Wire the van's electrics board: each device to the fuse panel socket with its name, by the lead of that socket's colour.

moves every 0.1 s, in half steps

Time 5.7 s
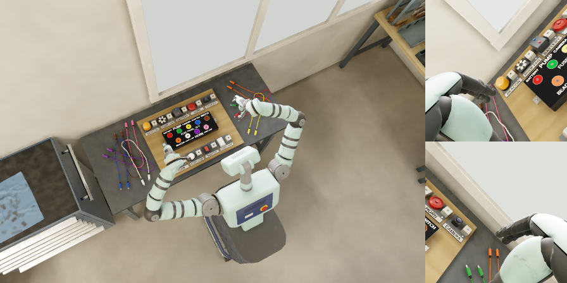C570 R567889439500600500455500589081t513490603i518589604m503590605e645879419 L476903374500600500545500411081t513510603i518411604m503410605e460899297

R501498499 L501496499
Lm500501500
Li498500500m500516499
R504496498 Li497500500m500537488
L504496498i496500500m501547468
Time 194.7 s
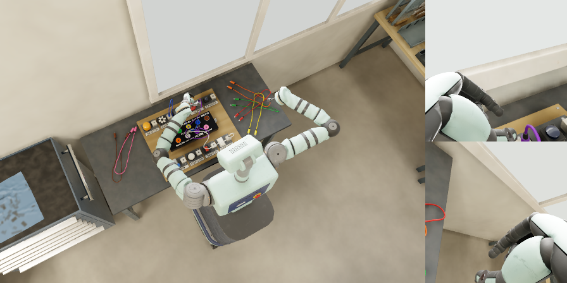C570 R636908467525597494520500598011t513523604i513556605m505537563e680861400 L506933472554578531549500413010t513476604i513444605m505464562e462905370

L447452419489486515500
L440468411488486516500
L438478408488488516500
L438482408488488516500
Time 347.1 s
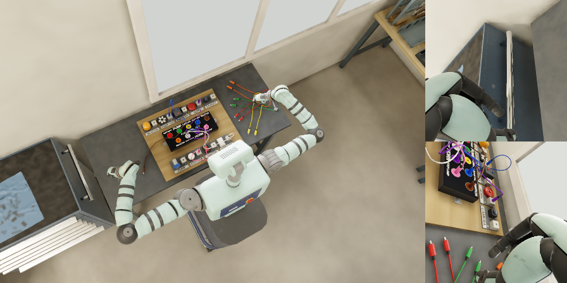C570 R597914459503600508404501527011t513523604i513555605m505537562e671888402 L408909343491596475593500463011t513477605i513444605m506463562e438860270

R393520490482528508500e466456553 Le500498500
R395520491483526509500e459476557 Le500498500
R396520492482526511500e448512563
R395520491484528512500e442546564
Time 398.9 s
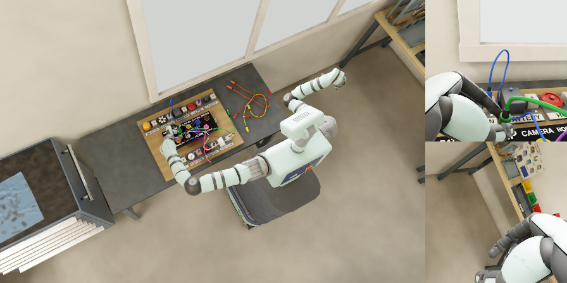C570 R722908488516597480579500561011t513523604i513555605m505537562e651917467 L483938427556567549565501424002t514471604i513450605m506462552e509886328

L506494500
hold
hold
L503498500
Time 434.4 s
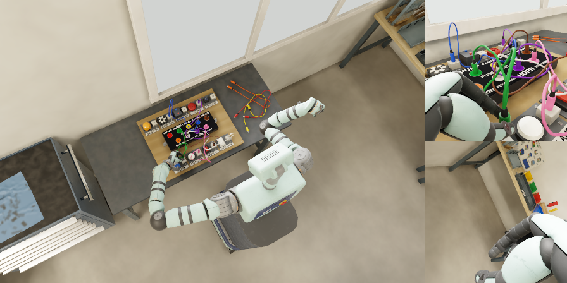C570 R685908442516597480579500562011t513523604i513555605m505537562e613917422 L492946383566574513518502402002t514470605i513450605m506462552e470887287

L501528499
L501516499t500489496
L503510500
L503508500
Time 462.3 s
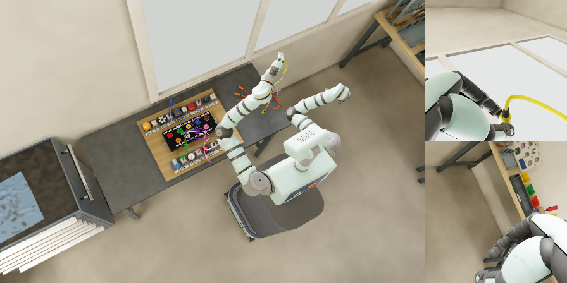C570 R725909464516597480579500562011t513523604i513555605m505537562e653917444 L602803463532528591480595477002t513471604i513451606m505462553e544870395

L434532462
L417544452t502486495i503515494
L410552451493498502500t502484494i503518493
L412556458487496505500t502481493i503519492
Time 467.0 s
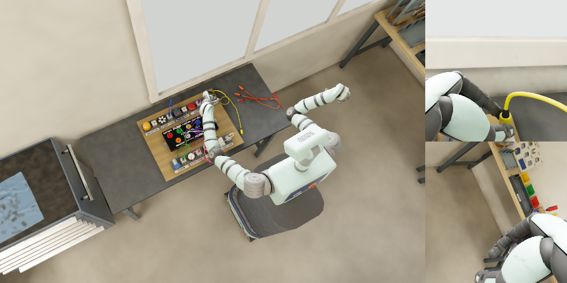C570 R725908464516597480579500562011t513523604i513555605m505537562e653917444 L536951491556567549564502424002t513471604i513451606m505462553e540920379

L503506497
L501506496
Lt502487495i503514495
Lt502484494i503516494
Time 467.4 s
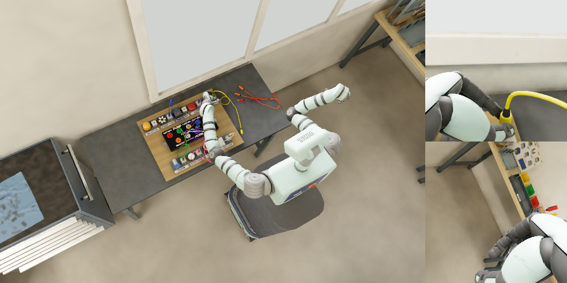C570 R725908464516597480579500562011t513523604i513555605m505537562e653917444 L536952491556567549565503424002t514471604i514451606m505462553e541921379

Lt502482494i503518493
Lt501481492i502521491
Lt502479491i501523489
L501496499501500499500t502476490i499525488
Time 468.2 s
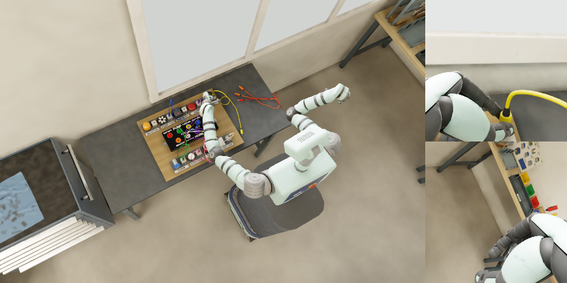C570 R725908464516597480579500562011t513523604i513555605m505537562e653917444 L536952491556566550565502424001t514470604i514451606m505462553e541921379

L501502496
L501506493
L501510493
L503512494
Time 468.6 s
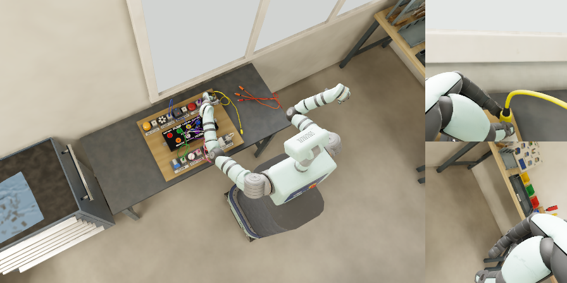C570 R725908464516597480579500562011t513523604i513555605m505537562e653917444 L536953491556566550565503424001t514470604i514451606m505462553e541921378

L503516494
L501520496
L503518494497500500500
L503520494
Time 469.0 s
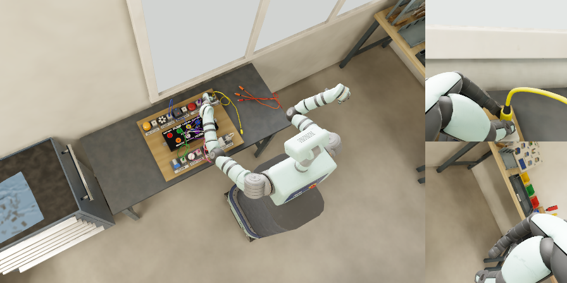C570 R725908464516597480579500562011t513523604i513555605m505537562e653917444 L536955490556566550565503424000t516469604i514450607m505462553e541922379

L503522494t500479491
hold
L503518497
hold
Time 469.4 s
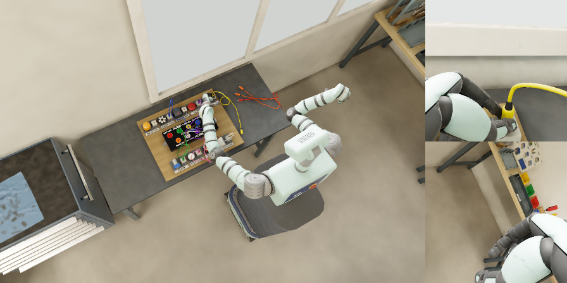C570 R725908464516597480579500562011t513523604i513555605m505537562e653917444 L536956490556566550565503424000t519468604i514450607m505462553e542922379

hold
L504510496
L504504496
L504500496
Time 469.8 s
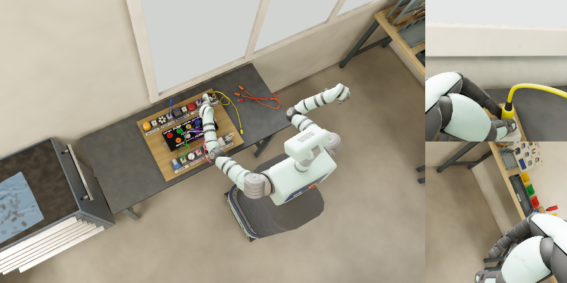C570 R725908464516597480579500562011t513523604i513555605m505537562e653917444 L536955490556566550565503424000t518468604i514450607m505462553e541922378

L504496496
L504496496
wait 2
Lt499489496i502515495
Lt501500500i500501500
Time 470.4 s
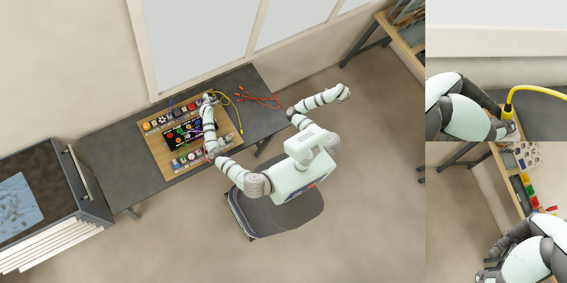C570 R725908464516597480579500562011t513523604i513555605m505537562e653916444 L536955490556567549565502424001t517469604i513449607m505462553e541922378

Lt500501500i500499500
Lt500502500i500499500
Lt499502500i500499499
Lt500503500i500499499
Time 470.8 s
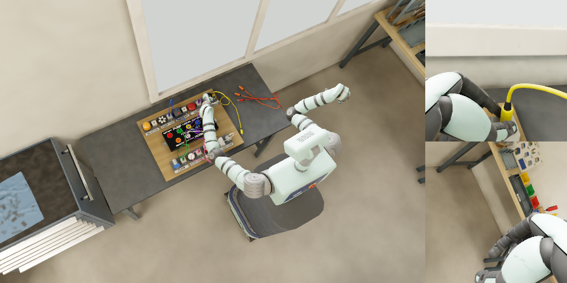C570 R725908464516597480579500562011t513523604i513555605m505537562e653917444 L536955490556567549565502424004t517471604i513446607m505462553e541922378

Lt498506500i500495498m500502503
Lt497505500m500501503
Lt497504500i500498499m500501506
Lt497502500i500501500m500500505
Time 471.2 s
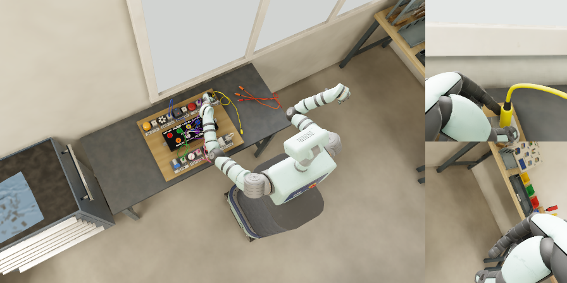C570 R725908464516597480579500562011t513523604i513555605m505537562e653916444 L536955490556567549565502424011t514476604i513442605m505464557e541922378

L498490493m500500503
L492480488m500500502
L488462484i500501500m500500502
L484438482
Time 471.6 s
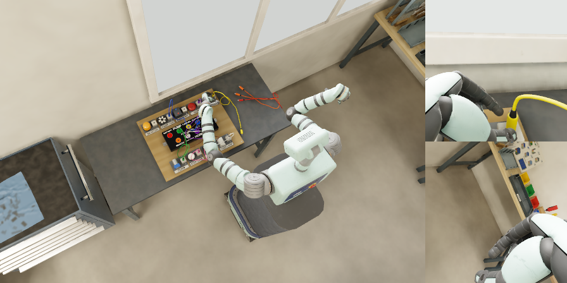C570 R725908464516597480579500562011t513523604i513555605m505537562e653917444 L535951488556567549565502424010t513477604i513444605m505464560e538922375

L488422484495500506500m500500502
L499414489487500515500
L521416492484500521500
L548426492481500524500
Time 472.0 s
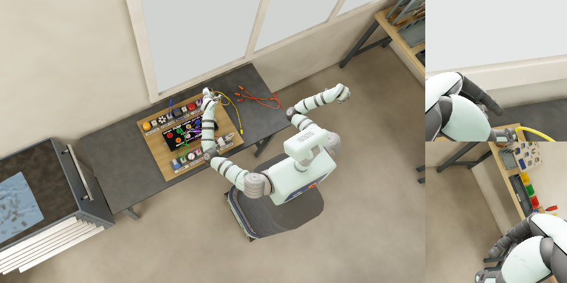C570 R725908464516597480579500562011t513523604i513555605m505537562e653917444 L536933485547577542565503424010t513477604i513444605m505464562e533915375

L567438488478500524500
L576448485478500524500
L579458485480500522500e513466536
L581464485480500522500
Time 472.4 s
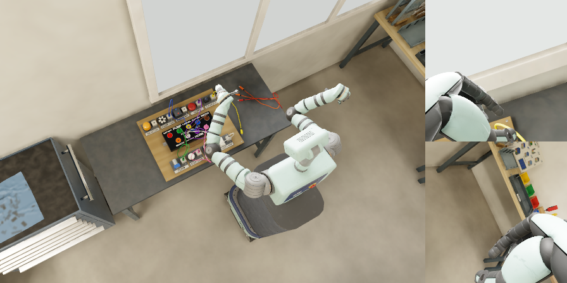C570 R725908464516597480579500562011t513523604i513555605m505537562e653917444 L552923482531590530565503424010t513477604i513444605m505464562e534908381

L577466486480500522500
L569470487483500519500
L553478489487500515500
L536484490492500509500
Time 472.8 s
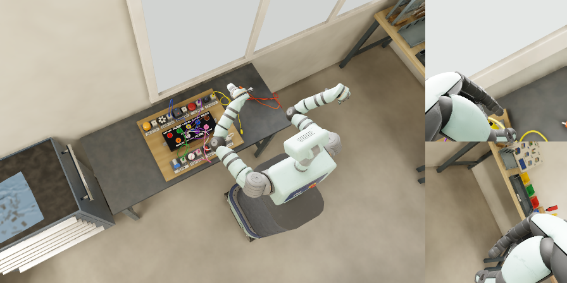C570 R725908464516597480579500562011t513523604i513555605m505537562e653917444 L565918480519596519565503424010t513477604i513444605m505464562e540902389

L521488492496500504500
L507494495
hold
hold
hold
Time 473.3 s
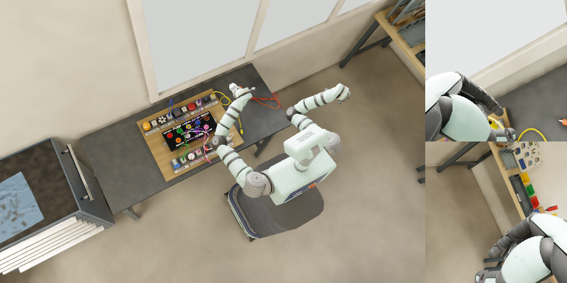C570 R725908464516597480579500562011t513523604i513555605m505537562e653917444 L567917479517597518565503424010t513477604i513444605m505464562e542901390

hold
hold
L500498497
L500500497
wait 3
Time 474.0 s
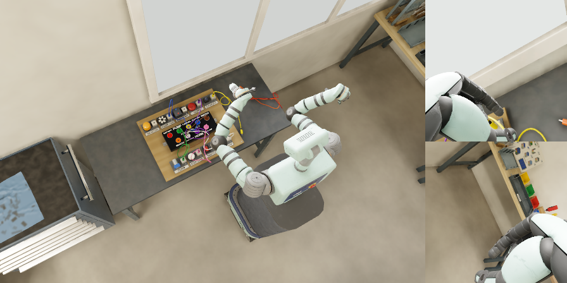C570 R725908464516597480579500562011t513523604i513555605m505537562e653917444 L567917479517597518565503424010t513477604i513444605m505464562e542901390

B500496500
B500486500
L504496498 B501472500
L511496502499500501500 B501459500
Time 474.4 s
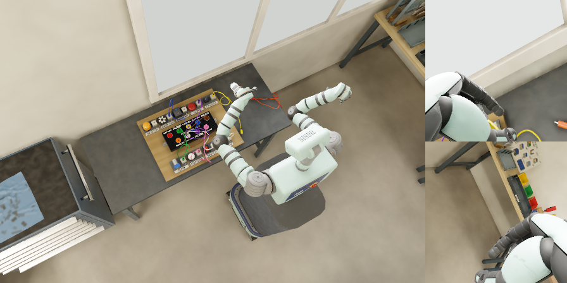C570 R727907465516597480579499562011t513523604i513555605m505537562e659917447 L569917480518597519565502424010t513477604i513444605m505464562e547901394

B501450500
B501444500
B501443499
B501446499
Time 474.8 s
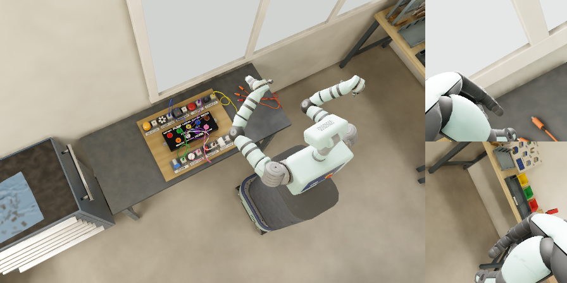C570 R752909480516597480579500561011t513523604i513555605m505537562e679917459 L594917494517597518565502424010t513477604i513444605m505464562e568901405

B501453500
B500465500
B500477499
hold
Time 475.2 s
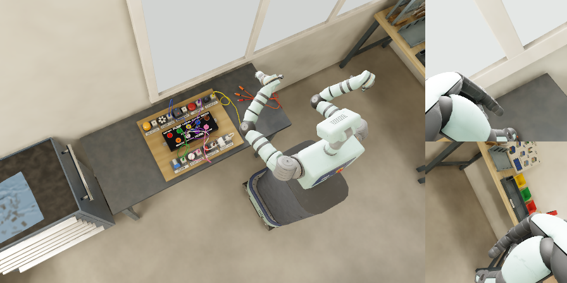C570 R765908486516597480579500561011t513523604i513555605m505537562e694917467 L607917501518597518565502424010t513477604i513444605m505464562e582901413

hold
hold
hold
hold
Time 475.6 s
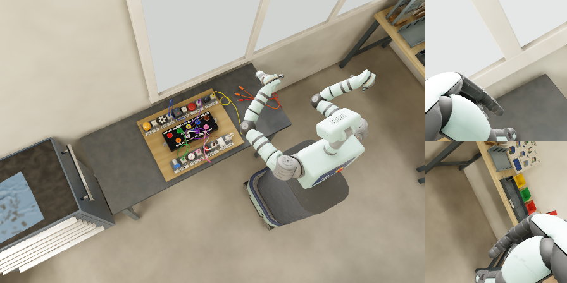C570 R765908487516597480579500561011t513523604i513555605m505537562e694917467 L607917502518597518565502424010t513477604i513444605m505464562e583901414

hold
hold
hold
hold
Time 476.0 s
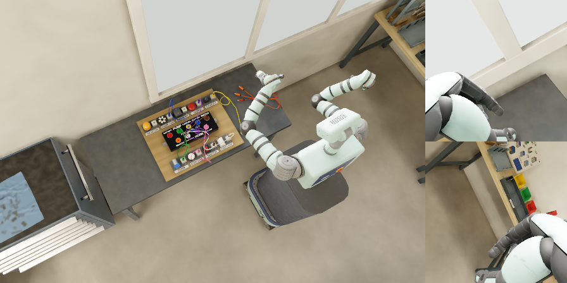C570 R766908487516597480579500561011t513523604i513555605m505537562e694917467 L607917502518597518564502424010t513477604i513444605m505464562e583901414

L498500482496494504500
L492504461491488510500
L484510437482478516500
L476514416474470522500
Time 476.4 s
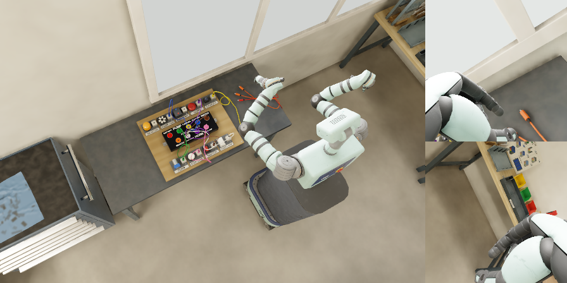C570 R766908487516597480579500561011t513523604i513555605m505537562e694917467 L604919491507599510573502432010t513477604i513444605m505464562e581902412

L474516406469466523500e471474487
L474516406464464524500e456416489
L471516407463464523500e456368489
L467516402461462519500e474354490
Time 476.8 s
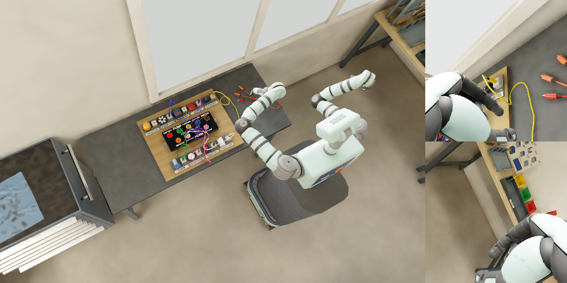C570 R766908487516597480579500561011t513523604i513555605m505537562e694917467 L597924470490598485588502453010t513477604i513444605m505464562e574886410

L464514400458460516500e494368489
L464516400458460513500e510392492
L466528404457460509500e518418498
L466542412456460506500e522454506
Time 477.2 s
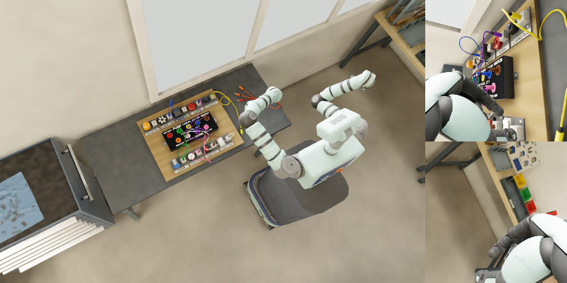C570 R766908487516597480579500561011t513523604i513555605m505537562e694917467 L588930448490588453598501480010t513477604i513444605m505464562e575862409

L471562428458460505500e529488521
L477578442458462502500e534522534
L486584465465468500500e534552539
L494578486474476498500
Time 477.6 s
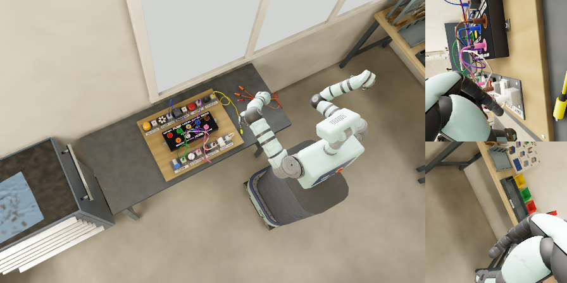C570 R766908487516597480579500561011t513523604i513555605m505537562e694917467 L584947436504570429600500506010t513477604i513444605m505464562e583865416

L500560494484488499500
L500538497494496500500
L501518499
hold
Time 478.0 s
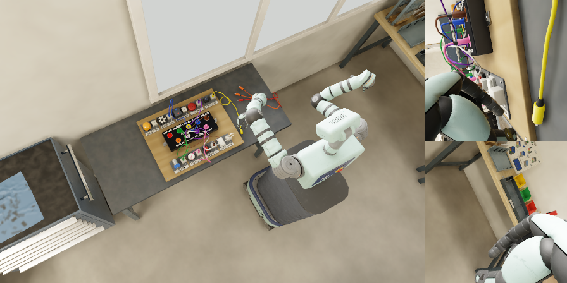C570 R766908487516597480579500561011t513523604i513555605m505537562e694917467 L583954436508566426599500510010t513477604i513444605m505464562e586874419

hold
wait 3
L504498501
L506498503
hold
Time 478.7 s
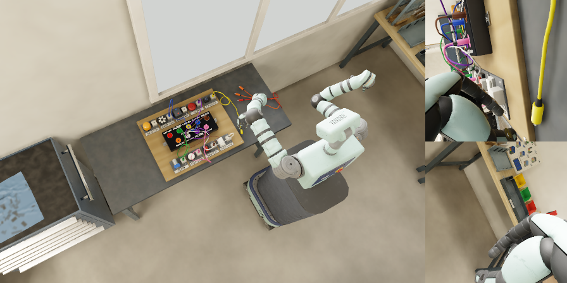C570 R766908487516597480579500561011t513523604i513555605m505537562e694917467 L584954436507567426599500510010t513477604i513444605m505464562e586874419

hold
hold
L501508499500498500500
L501520499503496500500
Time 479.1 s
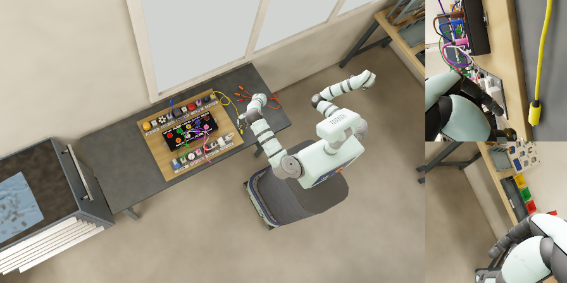C570 R766908487516597480579500561011t513523604i513555605m505537562e694917467 L584956436508567426599500511010t513477604i513444605m505464562e586875419

L501534499506494500500
L501542499504494501500
L503534497503496500500
L504524498
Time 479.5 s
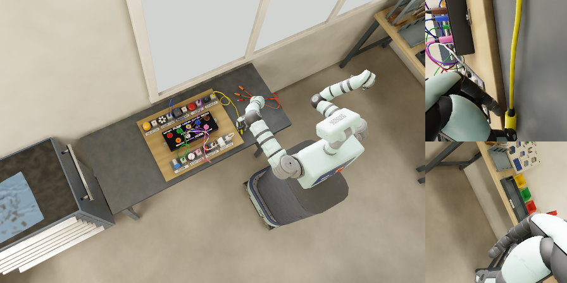C570 R766908487516597480579500561011t513523604i513555605m505537562e694917467 L584964436511569428599499515010t513477604i513444605m505464562e586882420

L503514500
L503506500
hold
Lt500497500i500504499
Lt501492498i502509497m500500498
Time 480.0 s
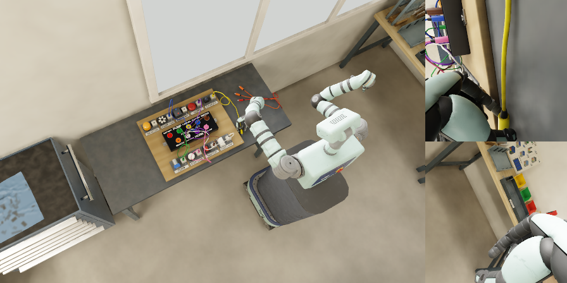C570 R766908487516597480579500561011t513523604i513555605m505537562e694917467 L584966436511569428599499515010t512476604i513444605m505464562e587884420

Lt501486496i502515495m500500497
Lt502487496i502513496
Lt502487496i502513496m500500497
Lt502489497i502510497
